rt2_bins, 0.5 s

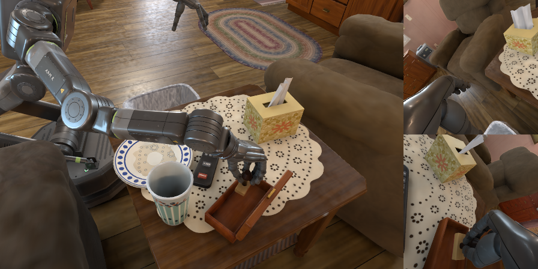R 670 -615 677, 13 -20 -97, 91 42 3, 4, tips 15 32 124, 21 47 124, 4 54 126, -12 47 122, -27 49 109. L 585 -16 815, 0 0 -100, -100 0 0, 96, tips 15 12 123, 21 -106 124, 4 -106 125, -13 -107 122, -28 -104 102. Camera 501 -1021 1244, 9 71 -70, 99 -13 1

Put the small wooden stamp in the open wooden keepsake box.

0 124 122 100 128 128 128 255 128 128 128 128 128 128 128 128 128 128 128 128 128 128 128 128 128 128 128 128 128 0 128 128 128 128 128 128 128 128 128 128 128 128 128 128 128
